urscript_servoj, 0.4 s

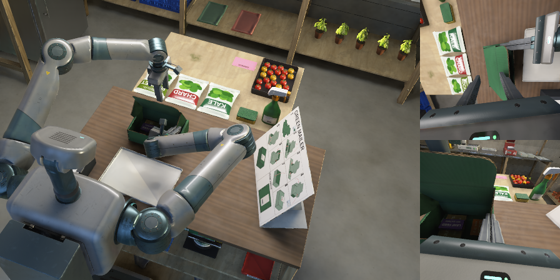R joints 93 23 -118 122 21 -88 120, 673 -86 121, 85 -3 -52, -5 -100 -4, 2. L joints 115 7 -113 73 111 -75 -30, 718 -3 268, 17 0 -98, -98 -2 -17, 57. Torso joints 720. Base. Camera -430 -503 1529, 61 15 -78, 32 -95 7
servoj([1.6299, 0.4077, -2.0662, 2.1377, 0.3635, -1.5296, 2.0921]) # right
rq_move(252) # right
servoj([2.0092, 0.1291, -1.9750, 1.2660, 1.9392, -1.3110, -0.5201]) # left
rq_move(142) # left
set_torso([0.720])
set_base([0.000, 0.000, 0.0000])

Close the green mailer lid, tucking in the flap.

servoj([1.6297, 0.4067, -2.0646, 2.1333, 0.3715, -1.5270, 2.0903]) # right
rq_move(255) # right
servoj([2.0115, 0.1442, -1.9978, 1.3495, 1.9435, -1.2752, -0.4676]) # left
set_base([0.000, 0.000, -0.0001])
